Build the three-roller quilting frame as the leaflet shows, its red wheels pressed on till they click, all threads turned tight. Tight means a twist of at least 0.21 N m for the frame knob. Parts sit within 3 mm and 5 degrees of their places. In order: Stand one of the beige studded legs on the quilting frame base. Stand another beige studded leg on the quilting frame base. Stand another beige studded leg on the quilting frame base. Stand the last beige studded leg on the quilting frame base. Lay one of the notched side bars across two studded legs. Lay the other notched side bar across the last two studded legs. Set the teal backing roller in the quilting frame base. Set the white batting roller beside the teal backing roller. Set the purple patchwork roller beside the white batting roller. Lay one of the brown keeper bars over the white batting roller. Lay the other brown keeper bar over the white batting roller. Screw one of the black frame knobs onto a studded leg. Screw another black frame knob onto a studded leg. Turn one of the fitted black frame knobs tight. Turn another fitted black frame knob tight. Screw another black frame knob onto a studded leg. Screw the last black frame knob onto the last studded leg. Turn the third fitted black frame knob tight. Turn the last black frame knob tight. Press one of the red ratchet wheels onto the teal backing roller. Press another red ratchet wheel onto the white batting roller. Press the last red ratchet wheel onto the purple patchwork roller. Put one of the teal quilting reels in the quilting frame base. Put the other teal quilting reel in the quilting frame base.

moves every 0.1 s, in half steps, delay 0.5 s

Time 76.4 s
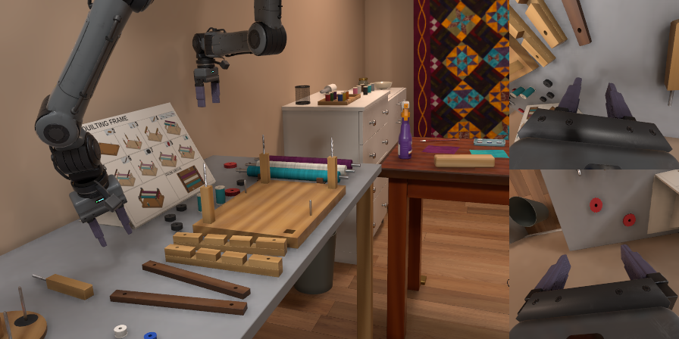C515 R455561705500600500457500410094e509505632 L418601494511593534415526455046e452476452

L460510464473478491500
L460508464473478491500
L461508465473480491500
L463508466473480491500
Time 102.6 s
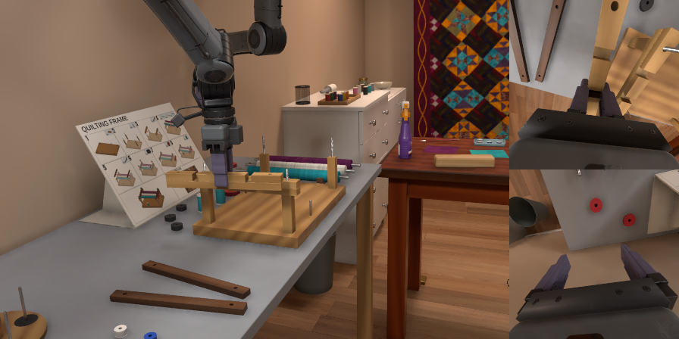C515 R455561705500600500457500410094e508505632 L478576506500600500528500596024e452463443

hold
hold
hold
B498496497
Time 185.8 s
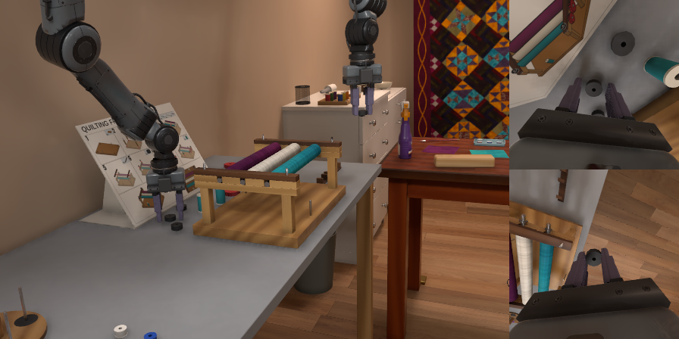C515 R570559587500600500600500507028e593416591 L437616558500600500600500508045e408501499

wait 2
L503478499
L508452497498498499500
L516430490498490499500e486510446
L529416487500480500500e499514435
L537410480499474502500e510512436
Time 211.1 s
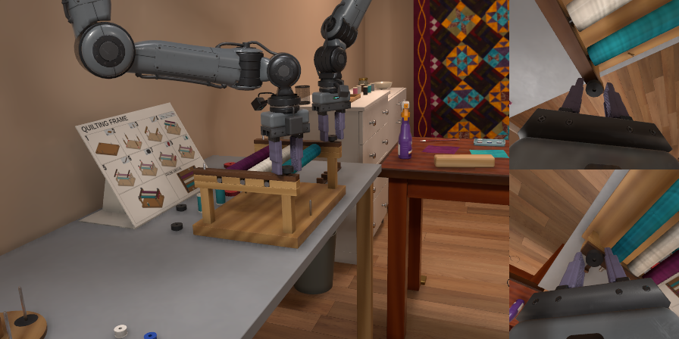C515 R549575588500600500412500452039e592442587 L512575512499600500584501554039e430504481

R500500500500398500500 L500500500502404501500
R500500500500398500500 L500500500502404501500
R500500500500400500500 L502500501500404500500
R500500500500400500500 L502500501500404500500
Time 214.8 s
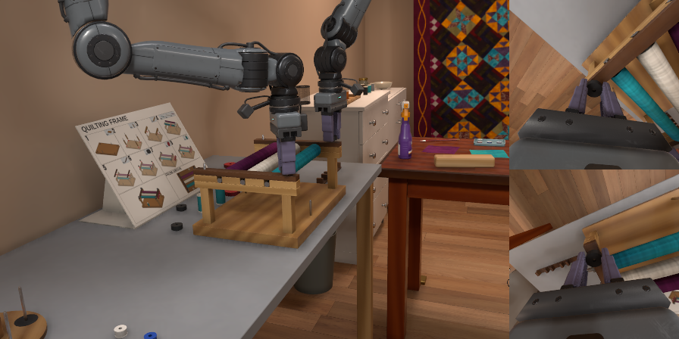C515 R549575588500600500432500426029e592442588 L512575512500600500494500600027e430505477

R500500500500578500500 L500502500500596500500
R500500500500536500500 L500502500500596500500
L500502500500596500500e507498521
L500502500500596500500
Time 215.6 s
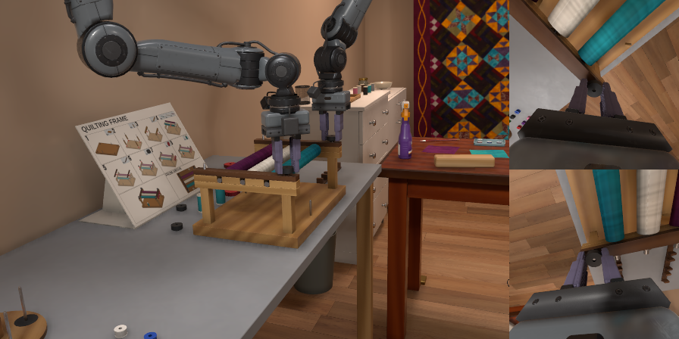C515 R549575588500600500413500548029e592442587 L512575512499600500599501512027e431504485

hold
R500500500500500500510 L500502500500498500512
hold
hold
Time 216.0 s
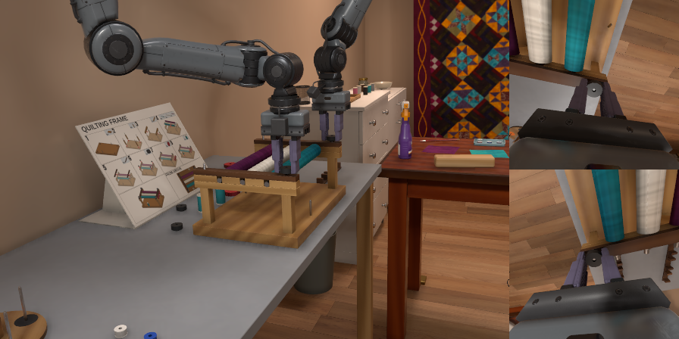C515 R549575588500600500413500549029e592443587 L512575512499600500592501460027e433503489

L500500500
hold
hold
R500500500500478500500 L500500500500478500500
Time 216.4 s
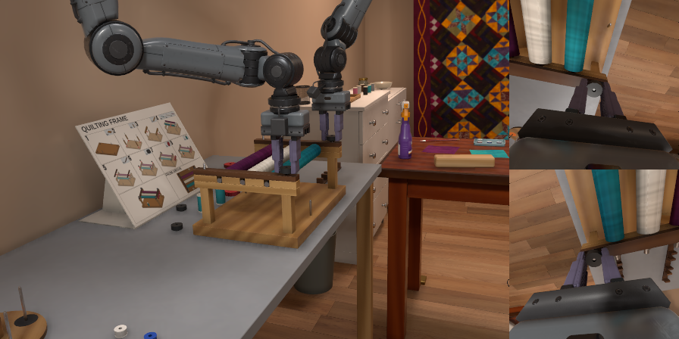C515 R549575588500600500413500549029e592443587 L512575512499600500592501460027e432503489

R500500500500436500500 L500500500500438500500
R500500500500406500500 L500500500500410500500
R500500500500398500500 L501500498500402500500
R500500500500398500500 L500500500500402500500
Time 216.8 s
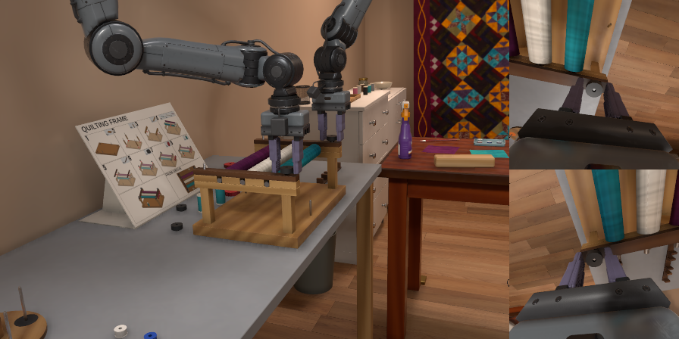C515 R549575588500600500413500549039e592443587 L512575512499600500592501460039e432503489

R500500500500398500500 L500500500502404501500
R500500500500398500500 L500500500503404499500
R500500500500398500500 L500500500503404499500
R500500500500398500500 L498502499500404500500
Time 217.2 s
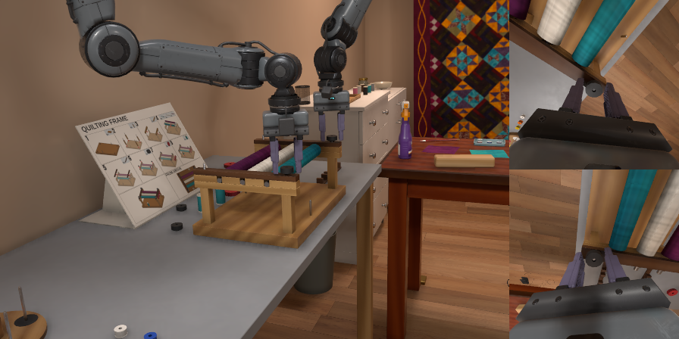C515 R549576588500600500400500498039e592442587 L512575512499600500599501510039e431504485

R502500501500398500500 L502500501500404500500
R502500501500400500500 L502500501500404500500
R500500500501400498500 L500500500500404500500
R498500499501398498500 L500500500502404501500
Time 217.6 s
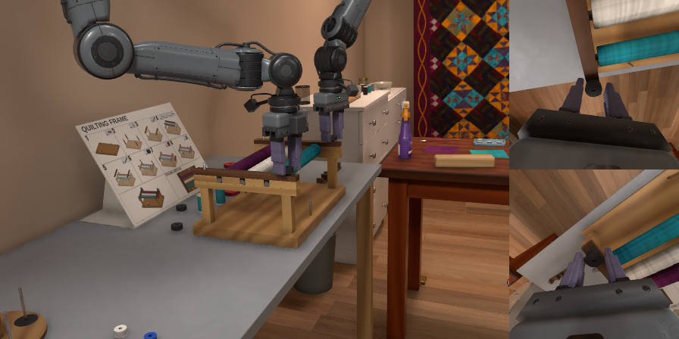C515 R549575588500600500431500428039e592442588 L512575512500600500565500576039e430505481

R498500499500398500500 L500500500502404501500
R503500499500398500500 L502500501500402500500
R502500501500398500500 L501500498500404500500e522496487
R500500500500422500500 L500498500502404501500
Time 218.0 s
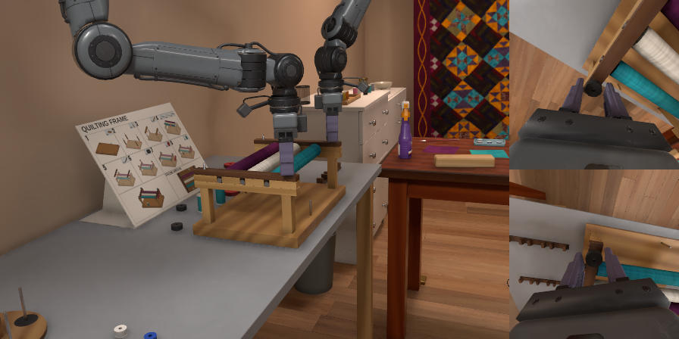C515 R549576588500600500501500400039e591442588 L512576512500600499496501600039e430505477

R500500500500464500500 L500500500502404501500
L500500500500404500500
L500500500500404500500
L499500502500426500500
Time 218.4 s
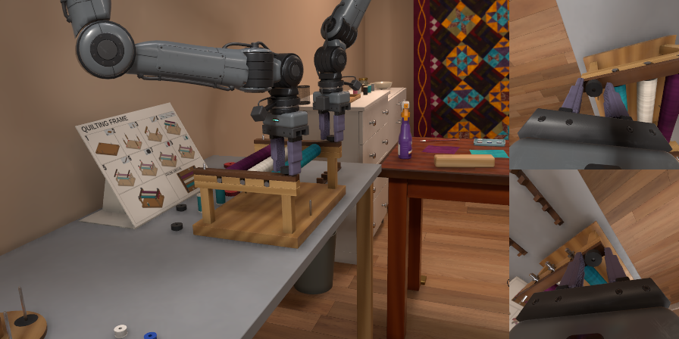C515 R549576588500600500572500431039e591442589 L512576512500600499428501570039e432505475

L500500500500466500500
hold
hold
hold
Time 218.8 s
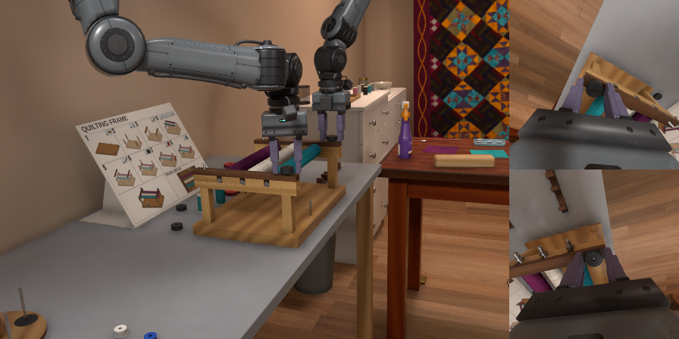C515 R549576588500600500587500451039e591442589 L512575512500600500400500502039e438504472

R500500500500500500461 L500500500499500502461
hold
R500500500
hold
hold
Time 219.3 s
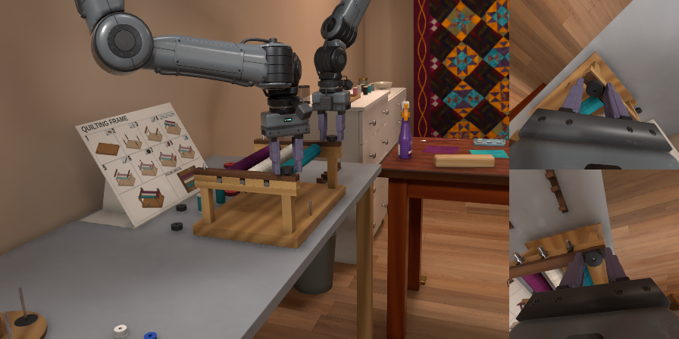C515 R549576588500600500587500451039e591442589 L512575512501600500402501478039e441503470

hold
R500500500500522500500 L500500500501522498500
R500500500500564500500 L500500500501562498500
R500500500500594500500 L500500500500590500500
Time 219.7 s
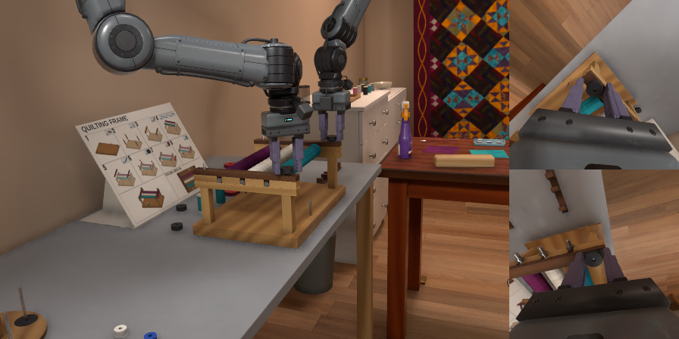C515 R549575588500600500587500451030e591442589 L512575512500600500403500478035e442503470

R500500500500602500500 L500500500500598500500
R500500500500600500500 L500500500500598500500
R500500500500602500500 L500500500500596500500
R500500500500602500500 L500500500501596498500
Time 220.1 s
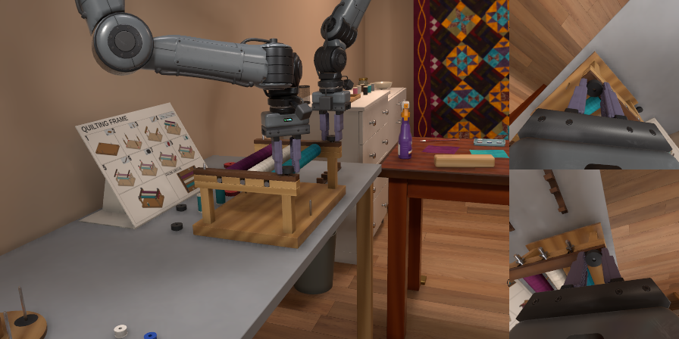C515 R549576588500600500584500445029e591442589 L512575512500600500401500484028e441503470

R500500500500602500500 L500500500498596499500
R500500500500602500500 L500500500498596499500
R500500500500602500500e498498504 L500500500500596500500
R500500500500602500500 L500500500500598500500
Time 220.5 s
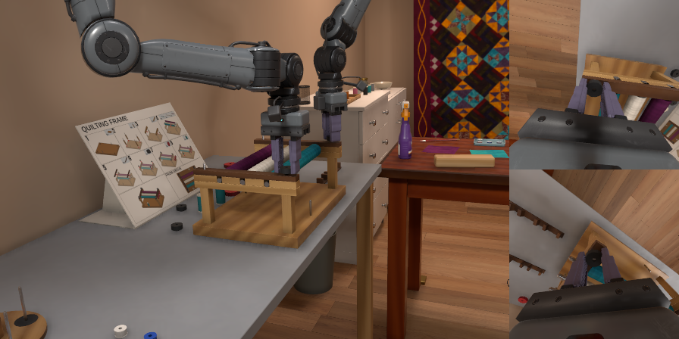C515 R549576588500600500524500403029e591442588 L512575512499600500416500554028e435504474

R500500500500602500500 L500502500498598499500
R501500498502602501500 L500502500498596499500
R501500498502602501500 L500502500500596500500
R500502500500602500500 L500502500500596500500
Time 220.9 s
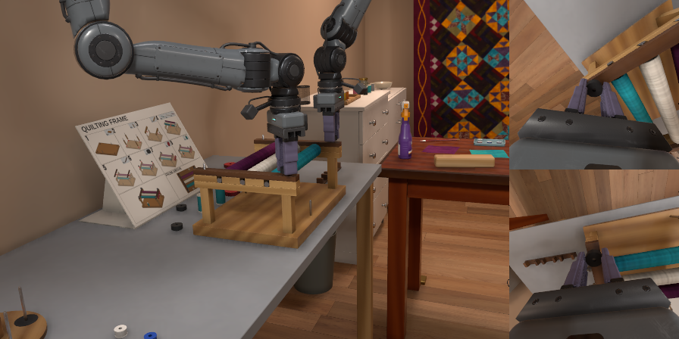C515 R549576588500600499448500414029e592442588 L512575512500600500475500597028e431505476

R500502500500602500500 L500502500500596500500
R500500500500578500500 L500502500500596500500
R500500500500536500500 L500502500500598500500e506498519
L500502500500598500500
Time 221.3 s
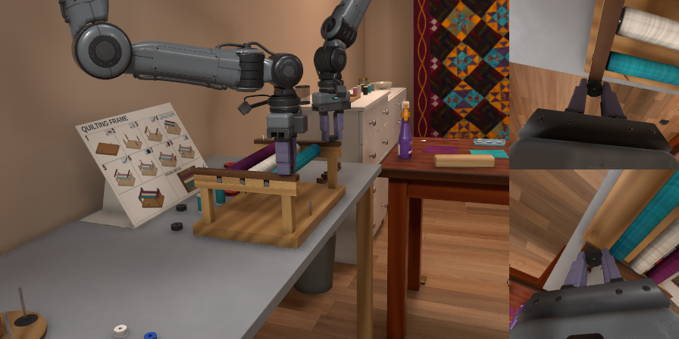C515 R549576588500600500403500476029e592442588 L512575512500600500549500587028e430505479

L500502500500596500500
R500500500500500500500 L500502500500574500500
L500502500500534500500
hold
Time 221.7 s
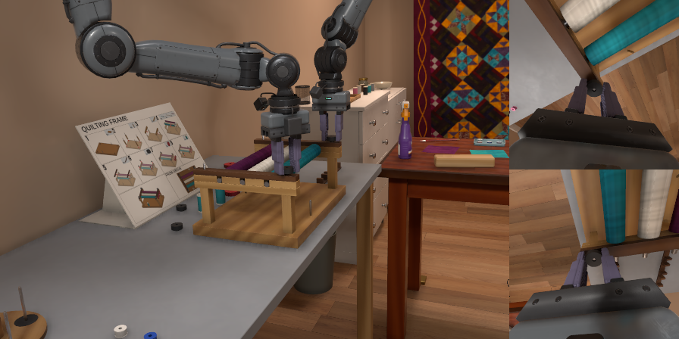C515 R549576588500600500411500545029e592442587 L512575512499600500595500531028e430504484

hold
R500500500500500500510 L500502500500498500511
hold
hold
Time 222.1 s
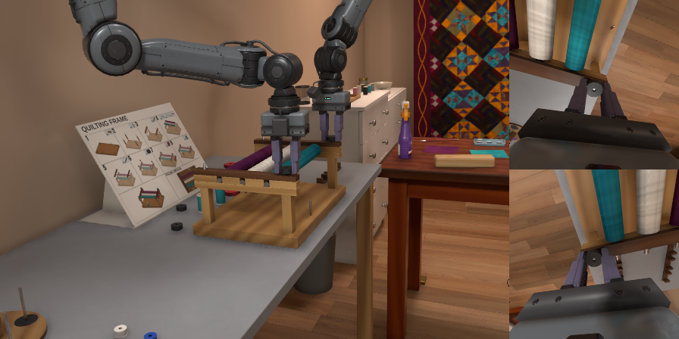C515 R549576588500600500413500549029e592442587 L512576512500600500593501463028e432503489

hold
hold
hold
R500500500500494500500 L502498501500494500500
R500502500500458500500 L502498501500458500500
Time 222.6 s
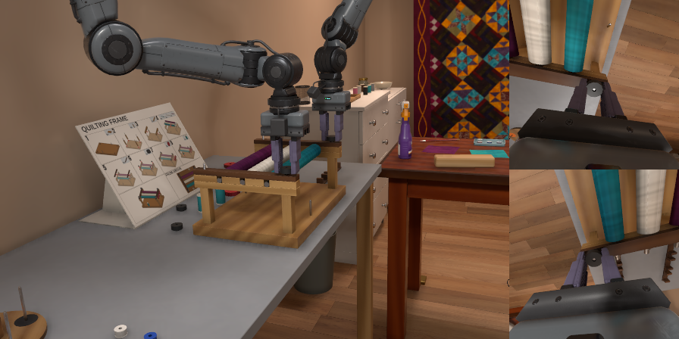C515 R549576588500600500413500549029e592442587 L512576512500600500592500460030e432503490

R500500500500420500500 L501500498500420500500
R500500500500406500500 L499502497500406500500
R500500500500404500500 L500500500500404500500
R500500500500402500500 L499500502500402500500
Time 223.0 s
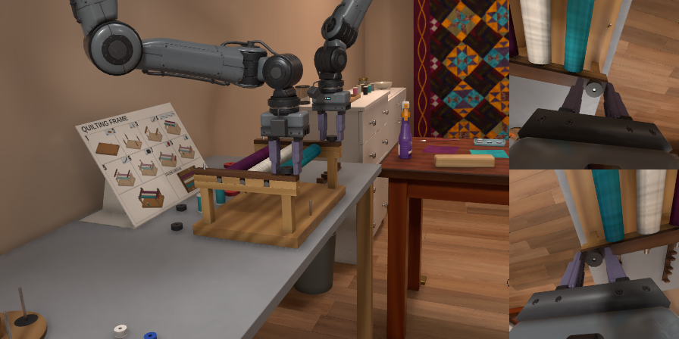C515 R549576588500600500413500549039e592442587 L512576512500600500592501461039e432503490

R500500500500402500500 L498500499500402500500
R501500498500402500500 L500500500502404501500
R502500501501402498500 L500500500502404501500
R500500500501402498500 L500500500500404500500
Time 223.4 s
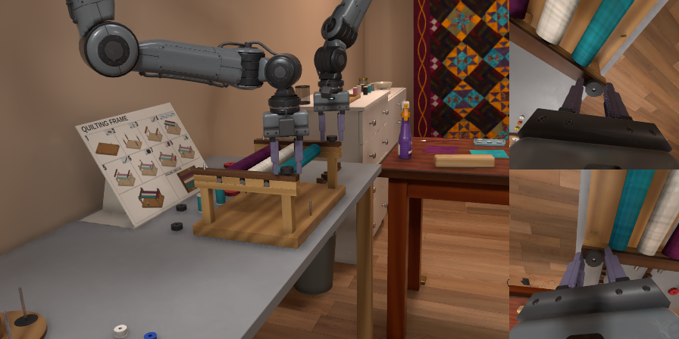C515 R549576588500600500400500501039e592442587 L512576512500600500600501510039e431504485

R498500499500404500500 L500500500500404500500
R500500500500404500500 L502500501502404501500
R502500501500402500500 L502500501502404501500
R500500500500402500500 L500500500500404500500
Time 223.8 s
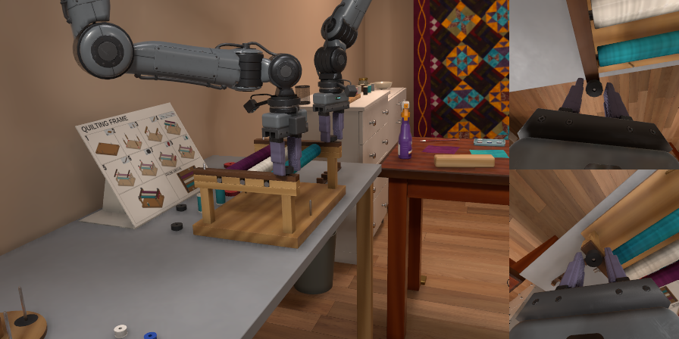C515 R549576588500600499427499432039e592442588 L512576512500600499565501576039e430505480

R500500500500402500500 L500500500500404500500
R500500500500402500500 L500500500502404501500
R502500501500404500500 L500500500502404501500e523496489
R500500500500404500500 L500500500500404500500
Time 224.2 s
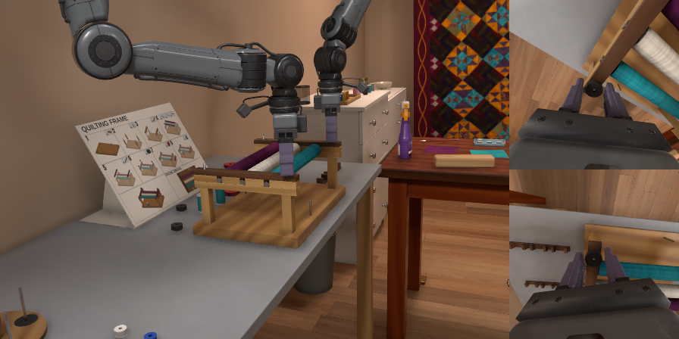C515 R549576588500600500493500400039e591442588 L512576512500600499496501600039e430505477

R501500498500402500500 L501500498500404500500
R499500502500402500500 L500500500502402501500
R499500502500410500500 L500500500502410501500
R501500498500444500500 L500500500500446500500
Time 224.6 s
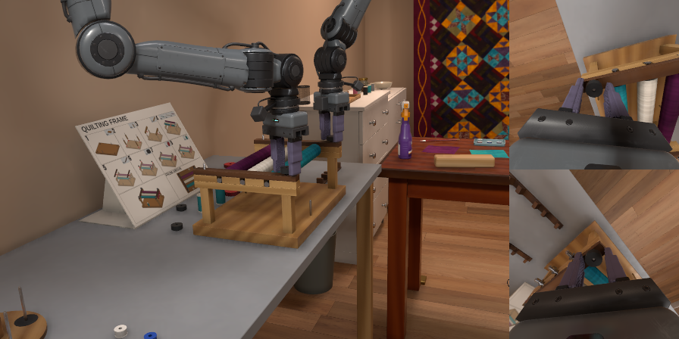C515 R549576588500600500563500423039e591442589 L512576512500600500429500570039e433505475

hold
hold
R499500502500500500500
L500500500500500500500
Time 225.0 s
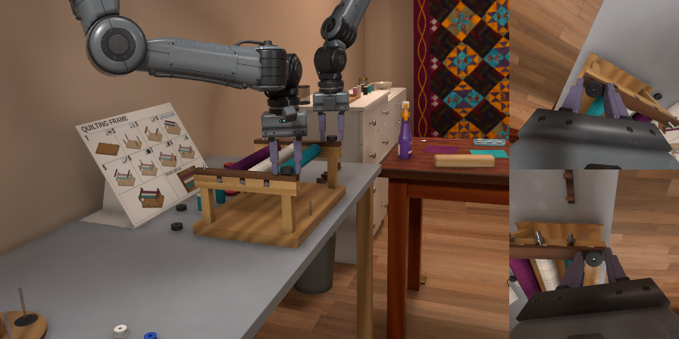C515 R549576588500600500599500487039e591442589 L512576512500600500400500502039e439503471

R500500500500500500461 L500500500500500500461
R500500500
hold
hold
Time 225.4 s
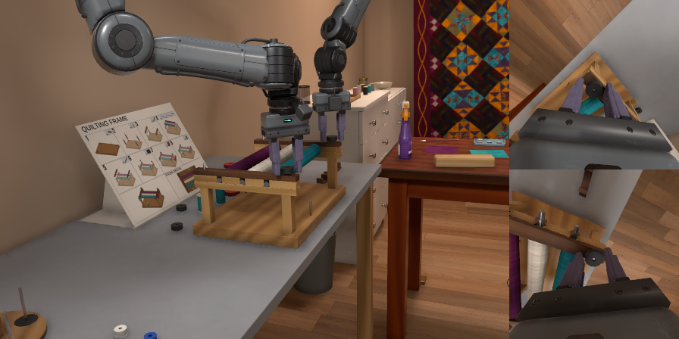C515 R549576588500600500599500512039e591442589 L512576512500600500402500478039e442503469

hold
hold
R500500500500506500500 L500500500500506500500
R500500500502542501500 L500500500500542500500
R500500500502580501500 L500500500500580500500
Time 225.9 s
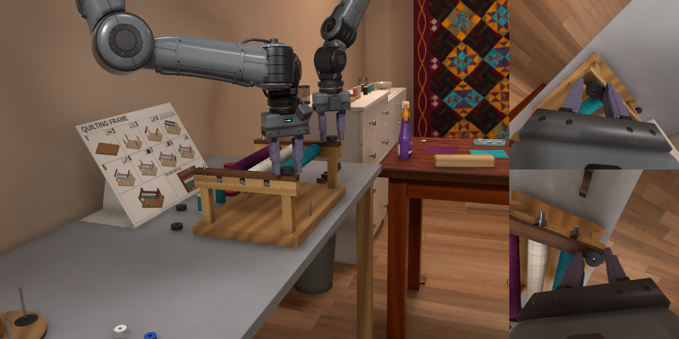C515 R549576588500600500599500512037e591442589 L512576512500600500402500478039e442503469

R500500500500594500500 L500500500500594500500
R500500500500596500500 L500500500500596500500
R500500500500598500500 L500500500500598500500
R500500500500598500500 L500500500500598500500
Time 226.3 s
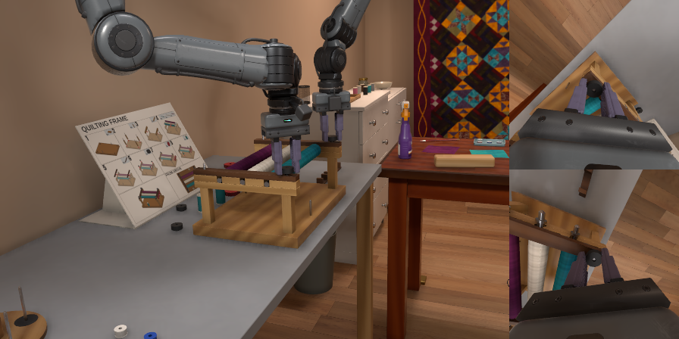C515 R549576588500600500600500510029e591442589 L512576512500600500402500480029e442503470

R500500500500598500500 L500500500500596500500
R500500500500598500500 L500500500500596500500
R502500501500598500500 L500500500500598500500
R502500501500598500500 L500500500500596500500
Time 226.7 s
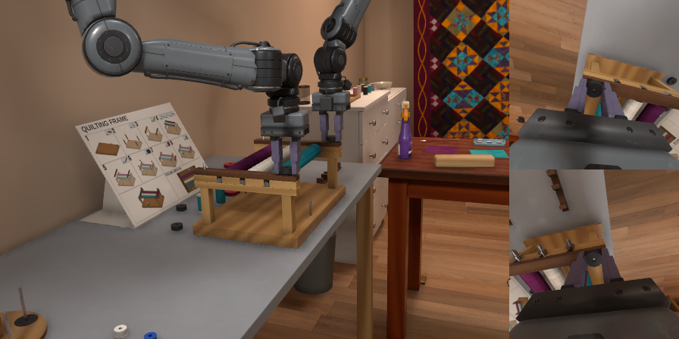C515 R549576588500600500584500446029e591442589 L512576512500600500411500545029e435504473

R500500500500598500500e498498504 L502500501500596500500
R501500498500598500500 L502500501500598500500
R501500498500598500500 L500500500500596500500
R501500498500598500500 L500500500500596500500
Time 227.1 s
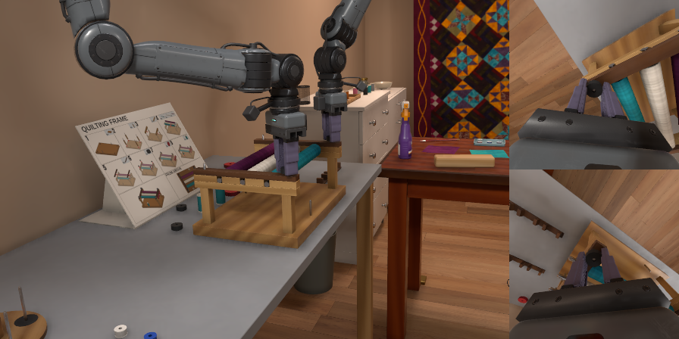C515 R549576588500600500524500403029e591442588 L512576512500600500466500594029e431505476

R500500500500598500500 L500500500500596500500
R500500500500598500500 L500500500500598500500
R500500500500598500500 L500500500500598500500
R500500500500598500500 L502500501498596499500
